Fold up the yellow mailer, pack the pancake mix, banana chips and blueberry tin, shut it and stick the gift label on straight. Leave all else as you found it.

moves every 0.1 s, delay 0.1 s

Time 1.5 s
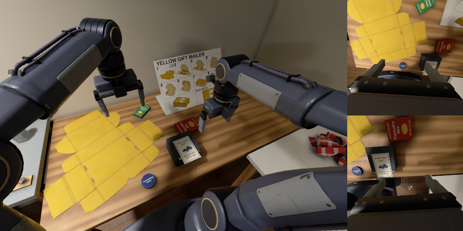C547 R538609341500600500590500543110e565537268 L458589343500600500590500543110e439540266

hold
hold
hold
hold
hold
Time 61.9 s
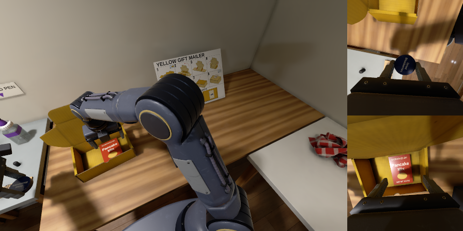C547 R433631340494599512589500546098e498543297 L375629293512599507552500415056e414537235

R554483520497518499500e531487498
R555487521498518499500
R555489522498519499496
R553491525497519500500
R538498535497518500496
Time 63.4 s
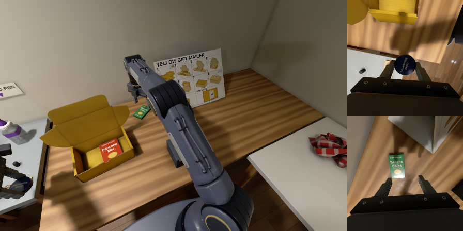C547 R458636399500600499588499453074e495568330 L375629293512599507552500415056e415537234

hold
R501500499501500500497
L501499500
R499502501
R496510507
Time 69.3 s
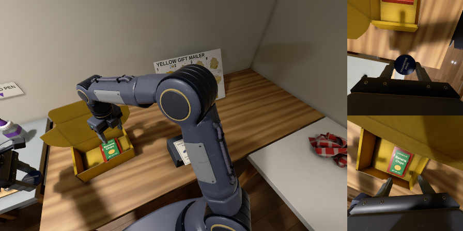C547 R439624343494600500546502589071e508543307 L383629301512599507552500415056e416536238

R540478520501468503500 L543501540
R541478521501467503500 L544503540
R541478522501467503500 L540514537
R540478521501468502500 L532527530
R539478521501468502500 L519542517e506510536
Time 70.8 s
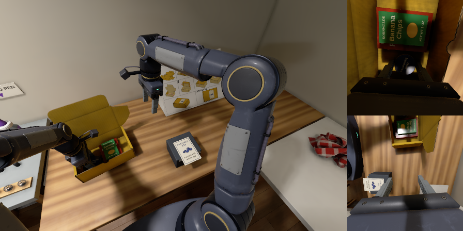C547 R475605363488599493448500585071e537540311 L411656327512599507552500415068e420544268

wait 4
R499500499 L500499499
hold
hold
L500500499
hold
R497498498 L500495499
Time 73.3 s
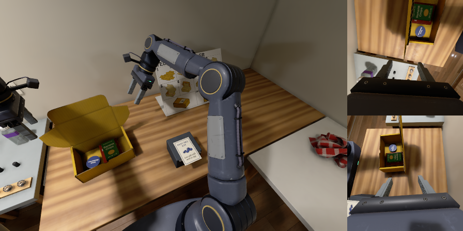C547 R455606376451582470447500585071e530554331 L380602330500600499553499415069e419542262

hold
hold
hold
hold
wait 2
R492513494 L501515500501501500500
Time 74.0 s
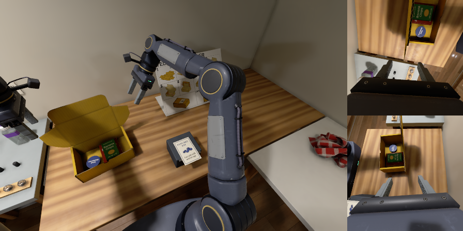C547 R455606377451582470447500585071e530554331 L380602331500600500553500415069e419542262

R485526489500501500460 L501531501501502500460
R483529488500501500460 L500536500500501500460
R485525490500500500460 L501531499500500500460
R490518492500500500460 L501522499
R495509495501500500460 L501511499500500500460
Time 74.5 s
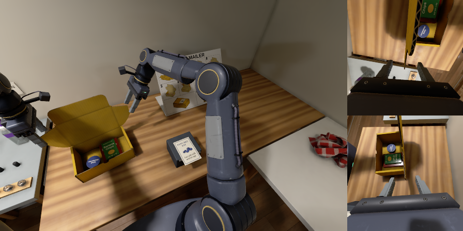C547 R448617372451582470448500585050e527555332 L380616331500600500552500414061e418543263

R498504497501500500465 L501504499500500500460
L501501499500500500468
hold
hold
hold
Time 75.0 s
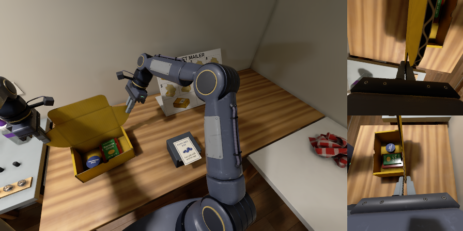C547 R446620371451582470448500585003e527555332 L380619331500600500552500414002e417543264

hold
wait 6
R501499499500500500500e506506507
Re512510512
Re514512513 L501499499
Re513513513
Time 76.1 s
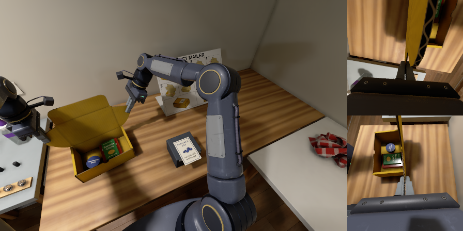C547 R446620371452582470448500585002e530557334 L380619331500600500552500414002e417543264

Re513515513
R500499499e512516514
Re511517514
Re511518513 L500499499
Re510520513
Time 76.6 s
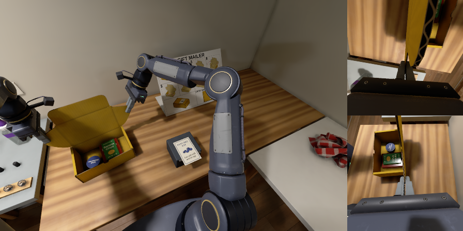C547 R446620371452583471448500585002e536564341 L380619331500600500552500414002e417543264

Re509521514
Re508522514
Re507523513
R501499498499501501500e507524512
R502499496499508501500e515511504 L503499496500492500500
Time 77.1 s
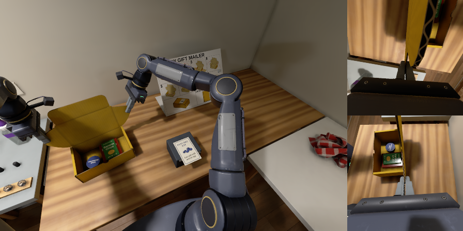C547 R446620371452583471448500585002e541575347 L380619331500600500552500414002e417543264

R504499492499517502500e523492493 L505499492500482501500
R505498488500525502500e527478483 L508499490501475501500
R505498485500530501500 L510499489500470500500
R503498484499531500500 L512499490499468500500
R501499484499532500500 L513499492499468500500
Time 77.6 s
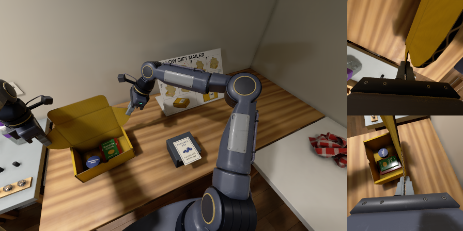C547 R448620367444582490481499598002e553568341 L383619327500600501578501437002e420540260

R499499484500532500500 L513499494500468500500
R497499484500532499500 L514499495500468500500e514496500
R495499485500532499500 L515499496499468500500
R494499486500532499500 L515499499499468500500
R493500486501531501500e472481477 L515500500501468501500
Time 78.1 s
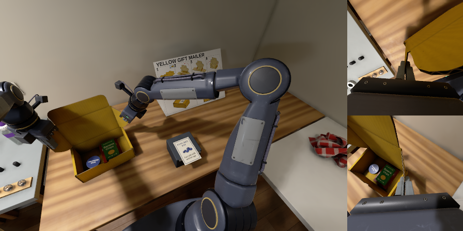C547 R447620359447582523541500591002e549548322 L390619325500600500600500493002e427538259

R493501486503531502500e472487482 L515501500503469502500
R494502486504528504500 L515502499505472502500
R494504486506527505500 L515503498508474503500
R496506488508522507500 L513505497511479504500
R498508488511516509500 L511507495514484505500
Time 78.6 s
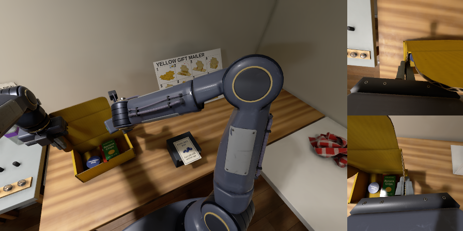C547 R443621352464577553583499556002e533540311 L398620325495600507588501547002e434535254

R502510489513510510500 L509509493515490507500
R504511491515504510500 L507510491515496509500e505494470
R506512493516500509500 L505511491516500510500e505496472
R506512494516499508500e475509510 L504512491515501510500
R505511495514498506500e476513514 L503511492513503509500
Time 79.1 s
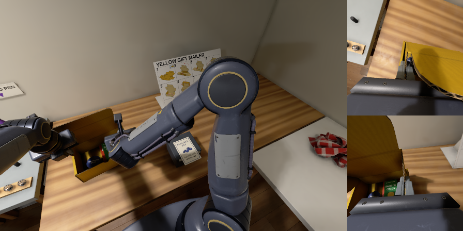C547 R444627347461553575590504544002e522540309 L402626322479592533580497560002e437532239

R505509497512496504500 L502509493510505509500
R504505498508497502500 L501505496505504506500
L501501498
L500500499500500500500
hold
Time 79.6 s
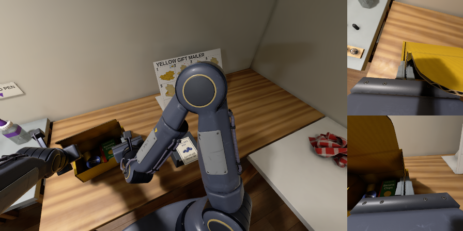C547 R446631345453536581587502550002e514544314 L403630319471583547584499554002e441531234

L501499499
hold
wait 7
L501499499500500500520
hold
hold
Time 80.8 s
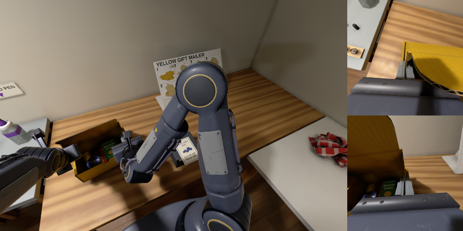C547 R446630345453536581587502550002e514544314 L403630319471583547584499554002e441531234

hold
hold
hold
L502494497
L505485491
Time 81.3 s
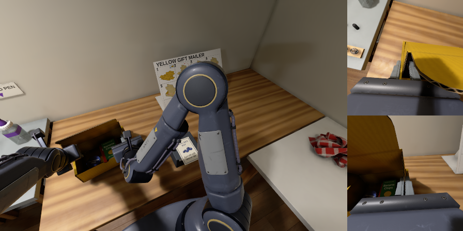C547 R446630345453536580587502550002e514544314 L403629319471583547584499554022e441531234

L508478486500501501500
L507476485498501501500e500502469
L501478486487500498500e493502487
L495479486476499494500e486500509
R500500500 L492480487472498493500e497498528
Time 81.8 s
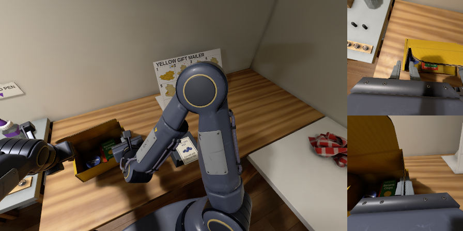C547 R446630346453536581587502549002e514544314 L405618312472589536584504554022e439532222

L492479488472498493500e512498541
L493479493475504494500
L493478499481512495500
L492477504488520496500
L492478509495527496500
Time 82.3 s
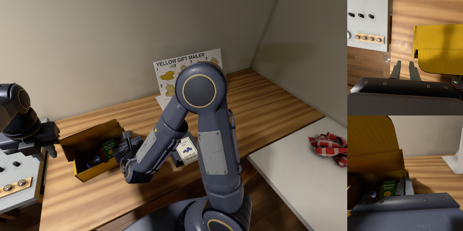C547 R446631345453536581587502550002e514544314 L400607309483599497590517540022e441532240

L492479512498531496500
L493481514498531497540
L496482517499531497540
L500484519499531497540
L506488520498531497540
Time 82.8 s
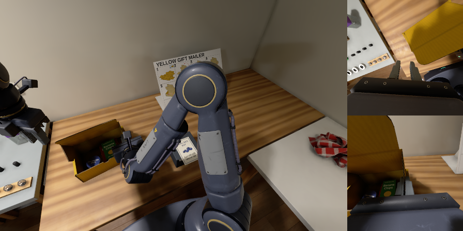C547 R446631345453536581587502549002e514544314 L397596317489599500598511484033e435533245

L512492520498531497500e501504518
L516496518499532496500e501503515
L519499516499532496500
L521502515499531496500
L522504514499530497500
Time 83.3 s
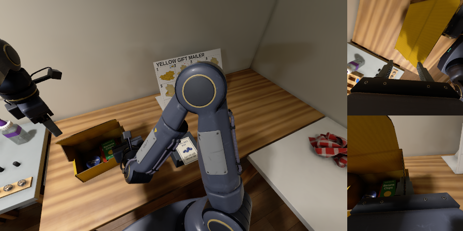C547 R446631345453536581587502549002e514544314 L404594327497600501572503431065e434535253

L529506520499522498500
L540507527500510499500
L533506522
L515502508500500500500
hold
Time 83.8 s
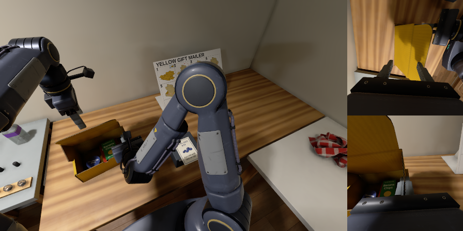C547 R446631345453536581587502550002e513544313 L419597338499600500552501414065e437537261

L500499499
L500500499
L504503493
L509508485
L511513482501499499500
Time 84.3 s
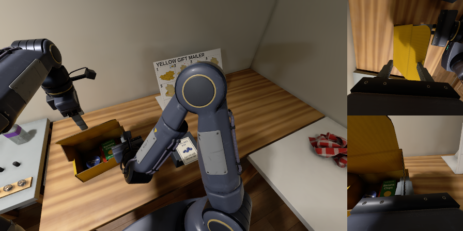C547 R446631345453536581587502549002e514544314 L421598336500600500552500415065e438537260

L510518483e502495485
L508522486
L507524489
L504524493
L502521497
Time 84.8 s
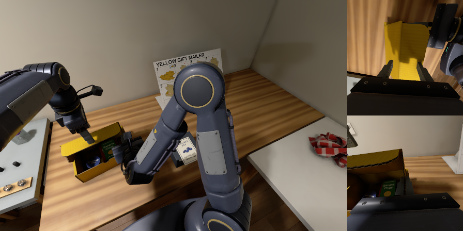C547 R446631345452535581587502550003e513545314 L425609330501600501553501415065e438534253

L500520500
L498520502499500500488
L496518505502500502500
L494514508506500504474
L494510508509500506500
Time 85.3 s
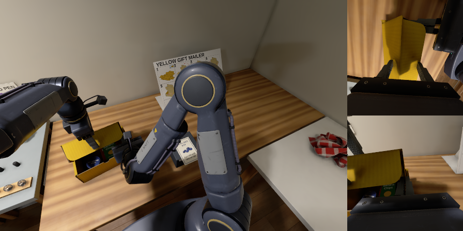C547 R446631345453536580587502550003e513545314 L424618331499600503553503415065e438535256

L495507508511500507490
L497505505511501507490
L497504504510501507490
L497502504511500507475
L497499504511500506500e507497489
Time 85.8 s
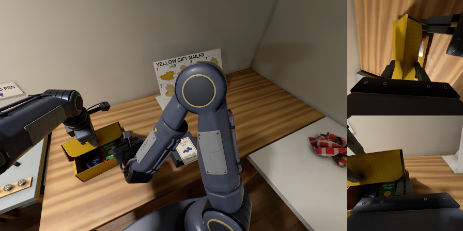C547 R446631345453536581587502549003e514544314 L421621335486596523550527418054e439534251

L498498503507500504500e506498493
hold
L502501498500500500500
hold
hold
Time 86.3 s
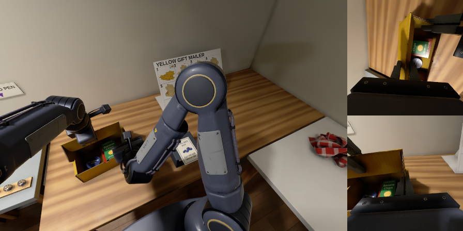C547 R446631345453536581587502549002e514544314 L420620337481593532549537421021e441533248

R500499499500500500500 L500499499500500500500
hold
hold
L501500499
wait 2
R501499500501500500500 L503501498499500500500
L503501497498500500500
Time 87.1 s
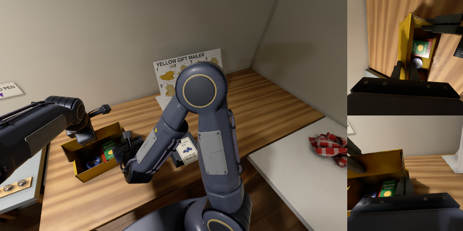C547 R446631345453537580587502550002e514544314 L420620337481593532549537421020e441533247

hold
L502501498
hold
hold
R500499500501500500518
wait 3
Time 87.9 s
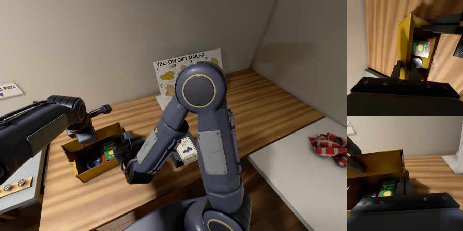C547 R446631345453536580587502550002e514544314 L421620337481593531549536421021e441533248

R500499500
hold
R505496492
R514489477
R526486477504500503500 L502503497500500500496
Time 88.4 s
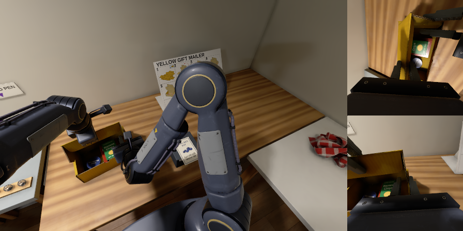C547 R447630344453536581587502550020e514544313 L421620336481593531549536421021e442533248

R538490500514501508500 L504506494502501501509
R535495514517501510500 L505510491504501503510
R519498509510500507500 L506515490506500504504
L507519488506500504508
L507520489505500503500
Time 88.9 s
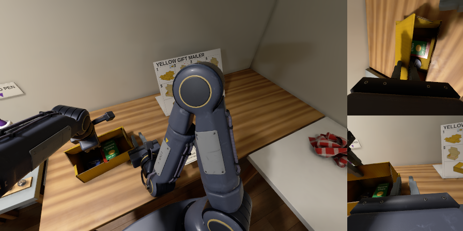C547 R461626342450516585587503550020e512545314 L423624334478590536547543423022e443532244

L505520491504500503505
L504520493504500503500
L503517492499500500510
L504511490491500496500
L505506489486500492513
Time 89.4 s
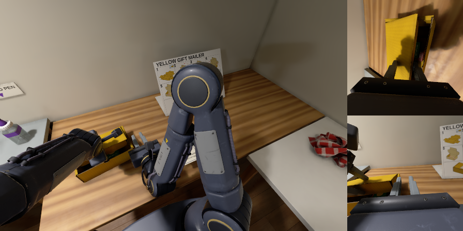C547 R461626343451515586587503550020e512545315 L425634329474587542545549426047e449532245

L506505488484500490500
L505505490486500491506
L505508492489500493500
L504510494493500496500
L503510495496500498500
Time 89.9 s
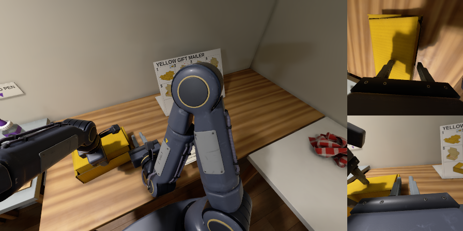C547 R461626342451516586587503550020e512545315 L428637325488597521551524417067e440533249

L502510497
L501509498
L500508499
hold
hold
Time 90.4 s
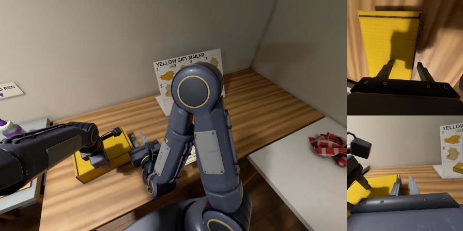C547 R461626342451515586587503550020e512545315 L429642324489598518551521417066e441534253

L500489499
L500478499
L500472499
L500473499e499497485
L501484499e501498492
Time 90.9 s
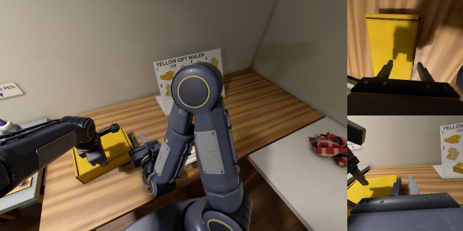C547 R461626342451516586587503550020e512545315 L429634324489598518551520416066e439533248

L501495500
hold
hold
L501499499
B494506500
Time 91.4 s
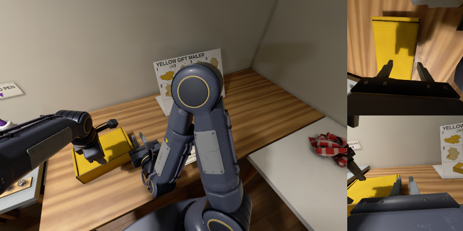C547 R461626342451516586587503550020e512545315 L429630324489598517551520416066e439533246

B483517500
B472528500
B465535500
B462537500
B463536500
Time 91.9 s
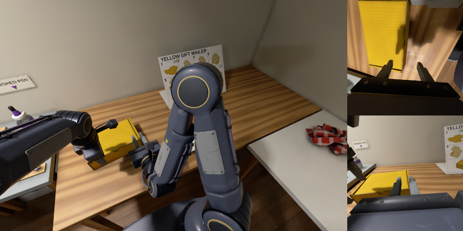C547 R461626342450515585587503550020e513545317 L429630323489598517551520416066e440533248

B469531500
B477523500
B489511500
hold
hold
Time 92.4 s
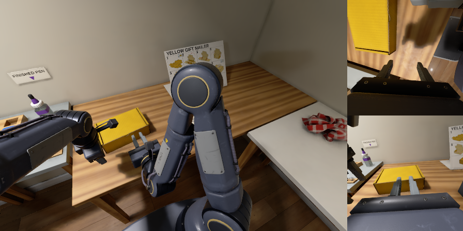C547 R461626343451515586587503550020e512546316 L429630324490598518551521417066e439533247

hold
hold
hold
hold
hold
R511514515489504498508
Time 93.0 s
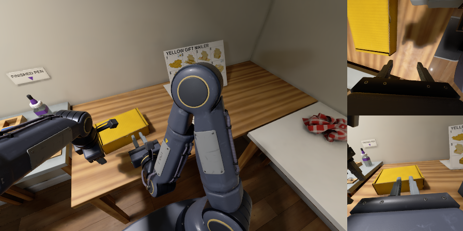C547 R461626342451516586587503550020e512545315 L429630324489598517551520416066e439533246

R522529529478509496500
R528531531474510498500
R529527526473509500500
R529521520473509503500
R529517516473509506500
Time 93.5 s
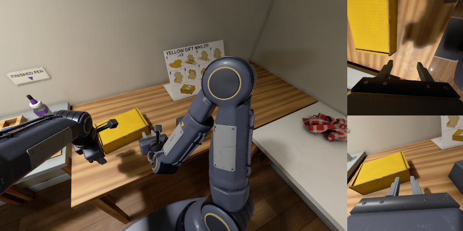C547 R471638355463547580593515534028e530543316 L429630324489598517551520416066e439533246

R528511512474509509500
R526504509476508512500
R525497505477508515500
R526492503478509517500
R525485502480509520500
